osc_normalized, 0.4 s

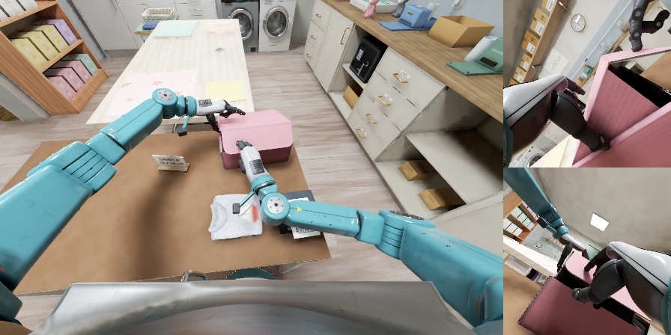R 492 37 948, 75 36 -55, 56 9 82, 28, tips 15 17 124, 16 76 126, 6 44 75. L 645 80 952, 26 -45 -85, -21 83 -51, 71, tips 15 11 122, 15 -106 123, 6 -44 74. Base. Head 0 54. Camera 136 0 1365, 58 0 -81, 0 -100 0

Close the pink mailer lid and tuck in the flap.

[0.007, 0.000, -0.009, 0.000, 0.000, 0.000, 0.43, 0.000, 0.000, 0.000, -0.002, -0.006, -0.003, 0.000, 0.000, 0.000, 0.000, 0.000, 0.000, 0.000, 0.000, 0.000, -0.40, 0.001, -0.007, -0.001, 0.000, 0.000, 0.000, 0.000, 0.000, 0.000, 0.000, 0.000, 0.000, 0.000, 0.000]
